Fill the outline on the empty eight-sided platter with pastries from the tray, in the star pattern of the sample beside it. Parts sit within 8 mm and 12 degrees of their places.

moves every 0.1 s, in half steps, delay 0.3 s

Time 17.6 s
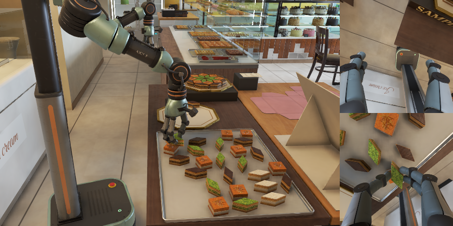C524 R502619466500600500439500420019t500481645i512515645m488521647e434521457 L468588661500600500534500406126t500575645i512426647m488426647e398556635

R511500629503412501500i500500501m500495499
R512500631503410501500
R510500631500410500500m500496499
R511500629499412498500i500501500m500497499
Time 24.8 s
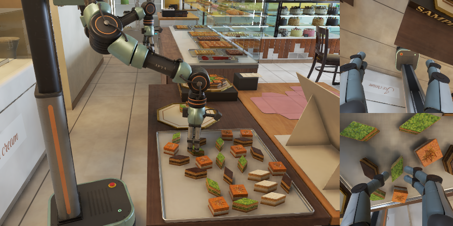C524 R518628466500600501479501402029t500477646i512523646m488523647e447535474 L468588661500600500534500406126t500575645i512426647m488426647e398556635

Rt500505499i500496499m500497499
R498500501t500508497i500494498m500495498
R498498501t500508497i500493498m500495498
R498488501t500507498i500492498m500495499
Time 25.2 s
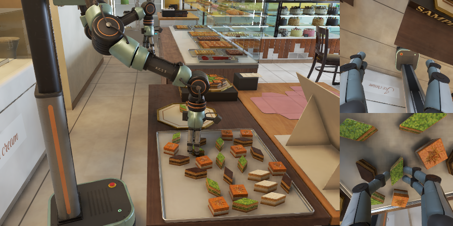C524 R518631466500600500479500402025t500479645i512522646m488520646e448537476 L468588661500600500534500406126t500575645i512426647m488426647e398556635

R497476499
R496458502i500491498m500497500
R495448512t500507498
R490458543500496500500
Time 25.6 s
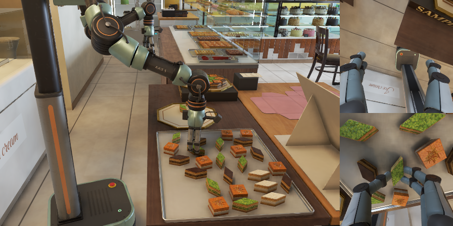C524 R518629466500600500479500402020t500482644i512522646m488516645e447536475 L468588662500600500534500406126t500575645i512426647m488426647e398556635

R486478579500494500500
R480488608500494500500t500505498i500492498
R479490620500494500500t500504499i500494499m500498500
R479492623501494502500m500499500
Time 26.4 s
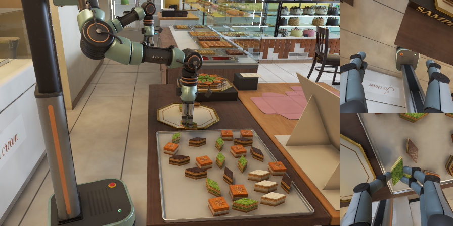C524 R513618497500600500485500401019t500482645i512521647m488516646e439541477 L468588662500600500534500406126t500575645i512426647m488426647e398556635

R479502627502494499500i500495499
R479504627502494499500
R478506621500494500500i500496499
R479508606500494500500t500502499
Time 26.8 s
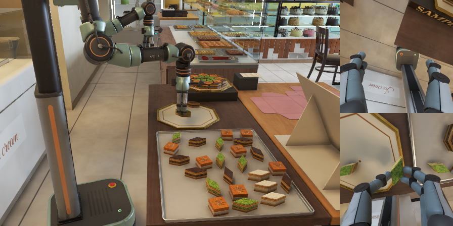C524 R510618521500600500489500401021t500481645i512521647m488516645e435552496 L468588662500600500534500406126t500575645i512426647m488426647e398556635

R484508589500494500500i500497499m500501500
R488506553t500501500m500501501
hold
Rt500503499i500496499
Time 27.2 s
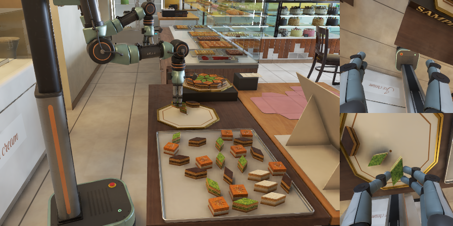C524 R505620549500600500494500400021t500481645i512521647m488516646e431557520 L468588662500600500534500406126t500575645i512426647m488426647e398556635

Rt500503499
Rt500502499i500497499
R498500501
R498512501i500498500m500501500
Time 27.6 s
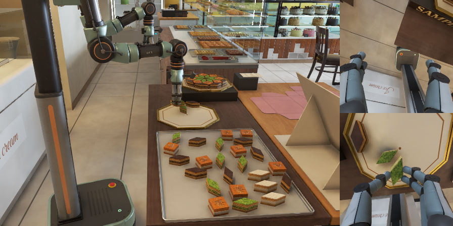C524 R505620553500600500495500400022t500480646i512521647m488518646e430557526 L468588662500600500534500406126t500575645i512426647m488426647e398556635

R498534501500498500500
R500544500500496500500i500497500
R502538499i500496499m500499500
R504528498
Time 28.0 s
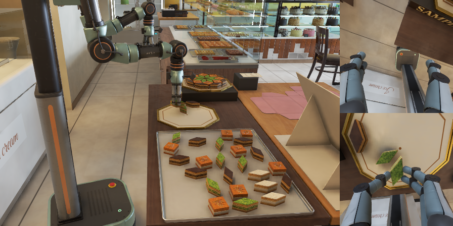C524 R505622553500600500495500400022t500480645i512522647m488518646e430557526 L468588662500600500534500406126t500575645i512426647m488426647e398556635

R504518500
R503508501i500497499
Rm500501500
hold
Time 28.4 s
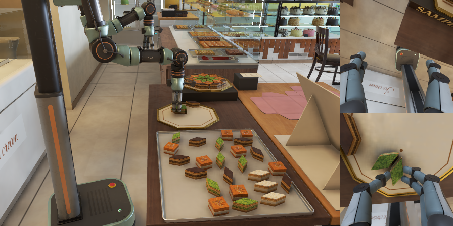C524 R506630553500600500497500400022t500480645i512521647m488518646e432557527 L468588662500600500534500406126t500575645i512426647m488426647e398556635

R499500498
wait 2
Rt500503499m500499499
hold
R499502498m500499500
Ri500496499
R499500498t500504499m500499500
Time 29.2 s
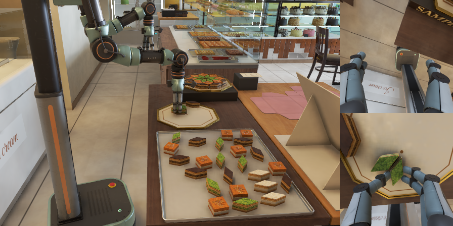C524 R506630553500600500497500400022t500480645i512521647m488518646e433557527 L468588662500600500534500406126t500575645i512426647m488426647e398556635

hold
Rt500503499i500497499
Rt500501500i500499500m500501500
R499502498t500499500i500501500
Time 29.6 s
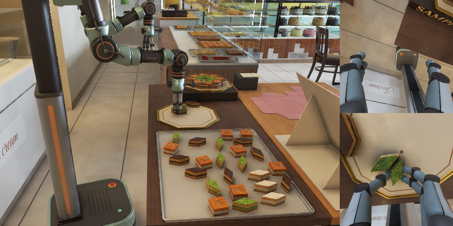C524 R506630553500600500497500400021t500480645i512521647m488517646e433557527 L468588662500600500534500406126t500575645i512426647m488426647e398556635

Rt500497500i500502500m500503500
R499500498t500496500i500504500m500504500
Rt500495500i500505500m500505500
Rt500488500i500511500m500513501
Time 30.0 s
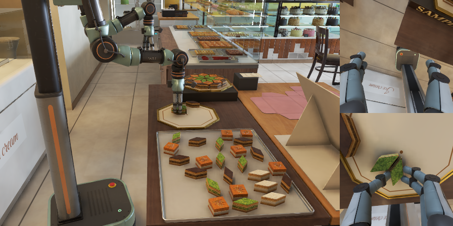C524 R506630553500600500497500400023t500480645i512522647m488517646e433557527 L468588662500600500534500406126t500575645i512426647m488426647e398556635

Rt500489500m500513501
Rt500491500
hold
hold
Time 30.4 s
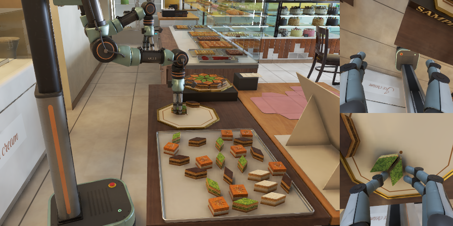C524 R506630553500600500497500400039t500471646i512529647m488526647e433557526 L468588662500600500534500406126t500575645i512426647m488426647e398556635

hold
Rm500501500
R497490499
R497478499
R498464496
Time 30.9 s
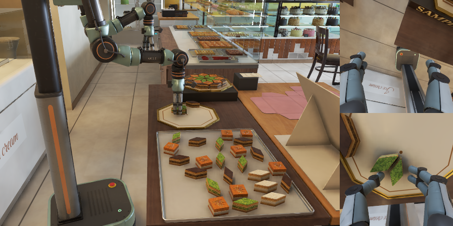C524 R506630553500600500497500400051t500465646i512534647m488533647e433557526 L468588662500600500534500406126t500575645i512426647m488426647e398556635

R499456489500496500500
R498462461500472500500
R496476428500446500500
R495486404500434500500
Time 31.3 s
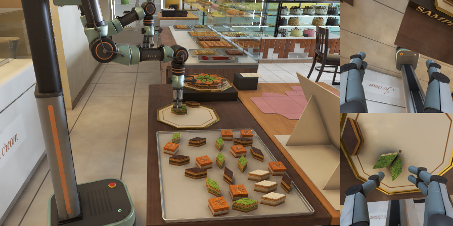C524 R506625552500600500497500400052t500465646i512534647m488534647e432557526 L468588662500600500534500406126t500575645i512426647m488426647e398556635

R494488389500430500500
R496492388501432502500
R496492388501430502500
R496494388500430500500
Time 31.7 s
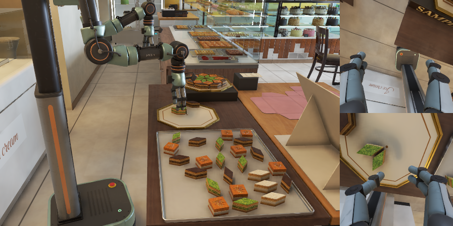C524 R505620539500600500529500404052t500465646i512534647m488534647e430557513 L468588662500600500534500406126t500575645i512426647m488426647e398556635

R493498387500432500500
R493500387500432500500
R495502391500432500500
R496506403500432500500
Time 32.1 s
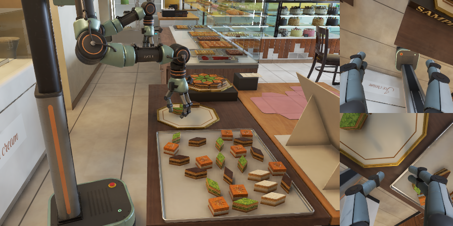C524 R504618512500600500577500436052t500465646i512534647m488534647e431549488 L468588662500600500534500406126t500575645i512426647m488426647e398556635

R497508419500434500500
R497506454500458500500
R496502484
R497500499499498498500
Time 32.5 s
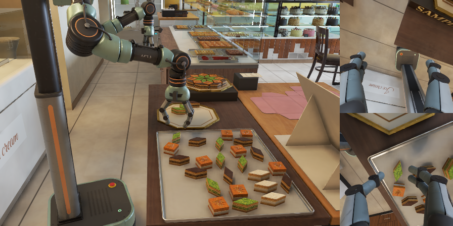C524 R503619490500600500598500481052t500465646i512534647m488534647e431536469 L468588661500600500534500406126t500575645i512426647m488426647e398556635

hold
hold
R498528501500502500500t500504500i500495500m500495500
R499554503t500512500i500488500m500488500
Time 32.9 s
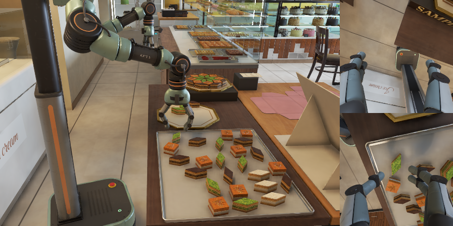C524 R503619487500600500600500494052t500465646i512534647m488534647e431533466 L468588662500600500534500406126t500575645i512426647m488426647e398556635

R498552505t500512500i500488500m500488500
R499534503i500492500m500492500
R498520501t500504499i500496499m500496499
R498512501t500503500i500496500m500496500
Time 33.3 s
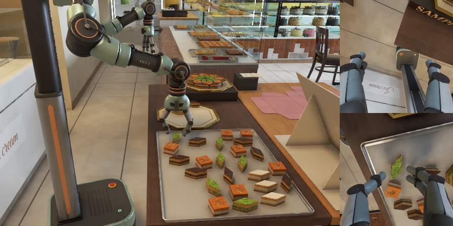C524 R503625487500600500600500493044t500469646i512530647m488530647e431537470 L468588661500600500534500406126t500575645i512426647m488426647e398556635

Rt500503499i500497499m500497499
Rt500506499i500495499m500495499
Rt500509497i500493498m500494498
hold
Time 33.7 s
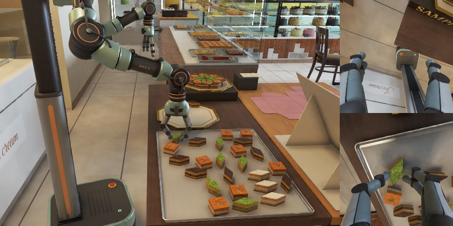C524 R503631487500600500600500493026t500478645i512521647m488520647e431540474 L468588661500600500534500406126t500575645i512426647m488426647e398556635

R499490498t500508498i500491498m500495499
R497476499
R497458504t500506498m500497499
R497448513501504502500t500505499i500493498m500499500
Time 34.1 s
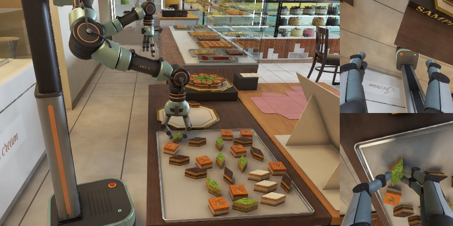C524 R503630487500600500600500493020t500481644i512521647m488516645e431540474 L468588662500600500534500406126t500575645i512426647m488426647e398556635

R500456540501518502500t500503499i500495498m500501500
R503474572500532500500t500502499
R503486599500540500500t500501500i500496499m500502501
R504490612500542500500i500497499
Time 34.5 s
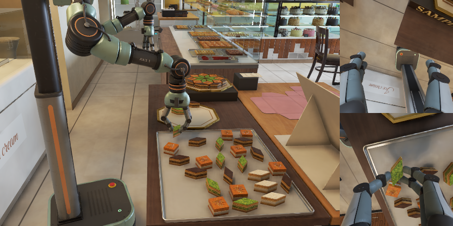C524 R503621489500600500600500490020t500481645i512520647m488515645e431536469 L468588661500600500534500406126t500575645i512426647m488426647e398556635

R504494619500542500500i500496499
R504496619500540500500t500503499
R503500617500540500500m500499500
R503504613500540500500
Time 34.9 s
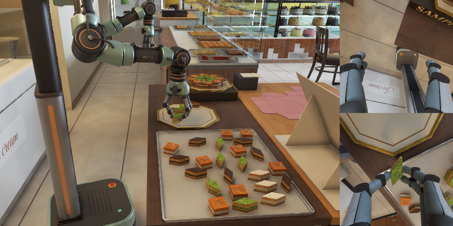C524 R504619510500600500592500462022t500480646i512520647m488517646e431545480 L468588662500600500534500406126t500575645i512426647m488426647e398556635

R504510601500540500500t500502500
R503510581500538500500m500501500
R500506545500524500500i500497500
R498502514t500502499
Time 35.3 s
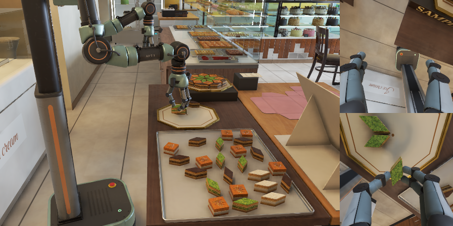C524 R506619535500600500577501436021t500480645i512520647m488516646e431555505 L468588662500600500534500406126t500575645i512426647m488426647e398556635

Rt500501499
Ri500497499
R497504499
R498524501499496498500
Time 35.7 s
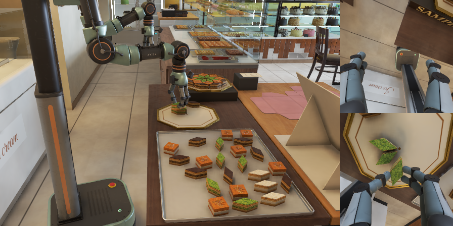C524 R506620543499600500567500425022t500480646i512521647m488517646e432557517 L468588662500600500534500406126t500575645i512426647m488426647e398556635

R498544501499492498500t500503499i500497499
R498544501t500504499i500496499m500499500
R501532502
R504520503
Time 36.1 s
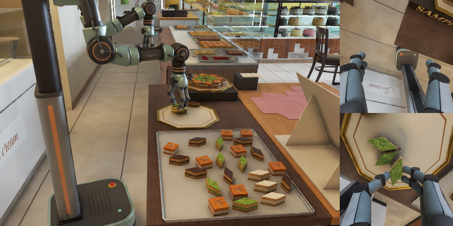C524 R506624543500600500568500427023t500479646i512520647m488517646e431557517 L468588662500600500534500406126t500575645i512426647m488426647e398556635

R502512504
Rt500502500
Ri500497499
Rt500501500m500501500
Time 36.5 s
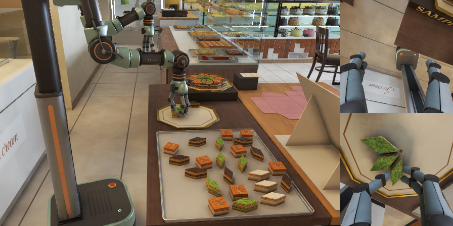C524 R507630544500600500569500428022t500480645i512520647m488517646e432557519 L468588662500600500534500406126t500575645i512426647m488426647e398556635

hold
R500502500i500498500
Rt500501500i500499500
R498500501t500499500i500501500
R498490501t500498500i500502500m500502500
R499478498501498502500t500496500i500504500m500503500
R500464496t500495500i500505500m500505500
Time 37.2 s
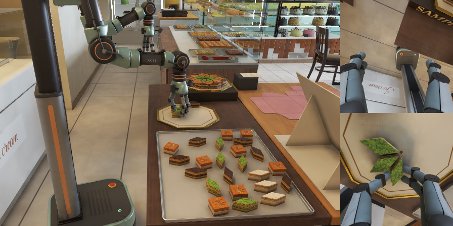C524 R507630544500600500569500428023t500479646i512521647m488517646e433557519 L468588662500600500534500406126t500575645i512426647m488426647e398556635

R498458487500502500500t500489500i500511500m500513500
R496466455500508500500t500489499i500510499m500514500
R494480420500516500500
R494488389500520500500t500496500
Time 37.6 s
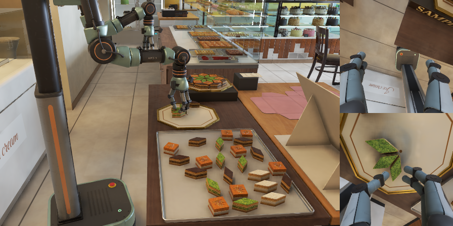C524 R507625544500600500570501428031t500475646i512525647m488521646e433557518 L468588662500600500534500406126t500575645i512426647m488426647e398556635

R494490376500520500500
R494492371500520500500
R493494374500520500500
R494494371500520500500
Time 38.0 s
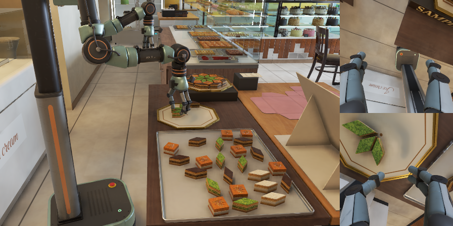C524 R506620525500600500561500421051t500465645i512534646m488533646e431555503 L468588662500600500534500406126t500575645i512426647m488426647e398556635

R494494376500518500500
R493496374500518500500
R491496370500520500500
R493498369500520500500
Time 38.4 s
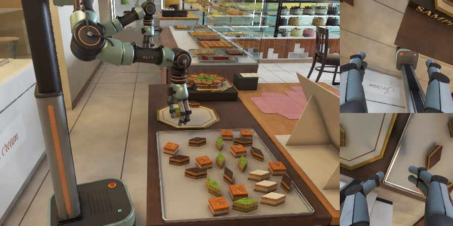C524 R504619498500600500549500413052t500465646i512534646m488534646e431542477 L468588662500600500534500406126t500575645i512426647m488426647e398556635

R493498374500520500500
R494500376500520500500
R495500373500520500500
R493502374499520498500
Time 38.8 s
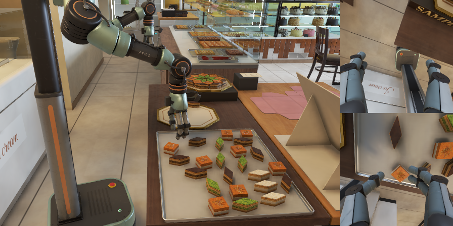C524 R503618471500600500536500407052t500465646i512534646m488534646e433525459 L468588661500600500534500406126t500575645i512426647m488426647e398556635

R492504377499520498500
R493506387500520500500
R496506412500518500500
R496504451
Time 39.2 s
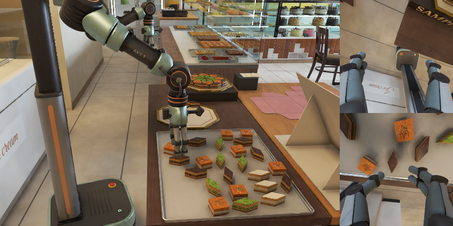C524 R501619444500600500521500402052t500465646i512534646m488534646e436515454 L468588662500600500534500406126t500575645i512426647m488426647e398556635

R496502484
hold
hold
hold
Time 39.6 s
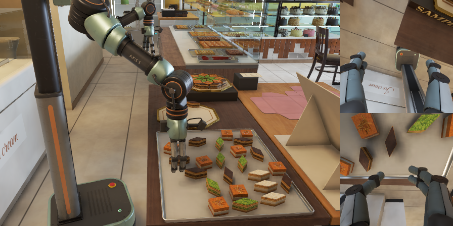C524 R500620428500600501511501401052t500465646i512534646m488534646e440518456 L468588661500600500534500406126t500575645i512426647m488426647e398556635

hold
hold
R499498503
hold
hold
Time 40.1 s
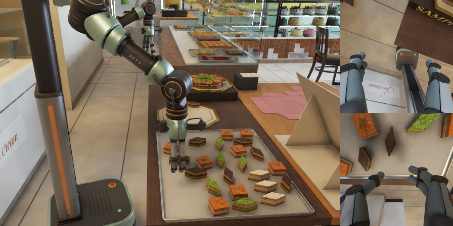C524 R500620428500600501512501401052t500465646i512534646m488534646e440518456 L468588661500600500534500406126t500575645i512426647m488426647e398556635

hold
B499498502
B495490507
B490479514
B486469520
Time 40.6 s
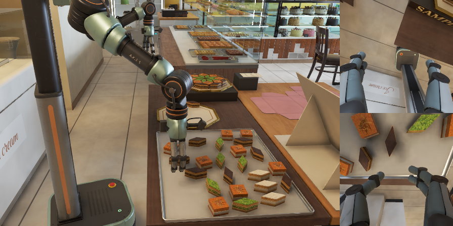C524 R500620428500600501512501401052t500465646i512534646m488534646e440518456 L468588661500600500534500406126t500575645i512426647m488426647e398556635

B482459527
B478452532
B475444537
B474442539
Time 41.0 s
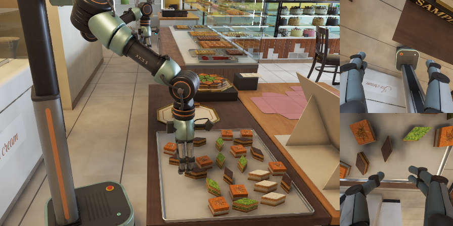C524 R506619424500600500516500401052t500465646i512534646m488534646e444518450 L463588655500600500538500408126t500575645i512426647m488426647e395556627

B474440540
B473439541
B475443538
B477447536
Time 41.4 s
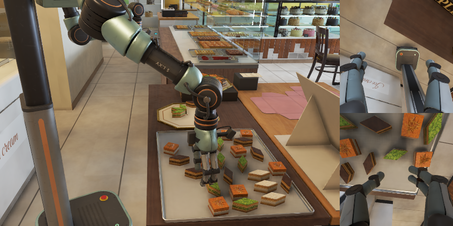C524 R518619413500600501526501403052t500465646i512534646m488534646e455518432 L454588639500600500547500412126t500575645i512426647m488426647e388556603

B480454531
B482460527
B486471520
B491481514
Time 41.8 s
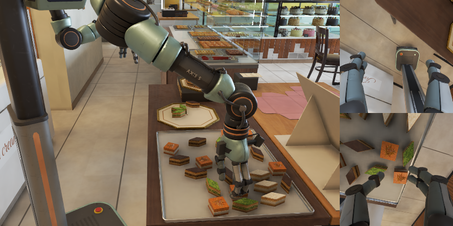C524 R537620401500600501538501407052t500465646i512534646m488534646e469518414 L444588617500600500558500418126t500575645i512426647m488426647e384556576

B496492506
hold
hold
hold
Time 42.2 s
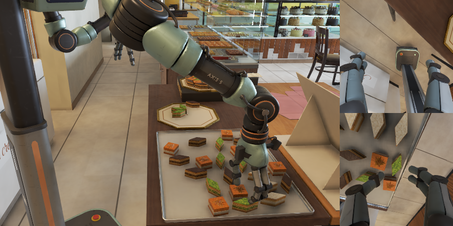C524 R545620397500600501543501410052t500465646i512534646m488534646e478518405 L440588608500600500562500422126t500575645i512426647m488426647e382556562

hold
hold
hold
hold
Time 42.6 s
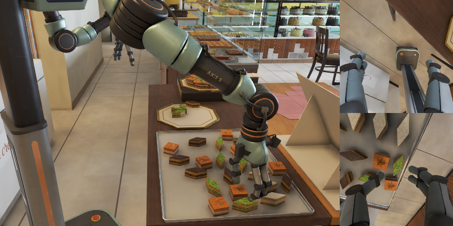C524 R545619398500600500543500410052t500465646i512534646m488534646e479518405 L440588609500600500562500422126t500575645i512426647m488426647e382556561

hold
R497510499t500505500i500495500m500495500
R496524497499500498500
R497528499t500505500m500495500
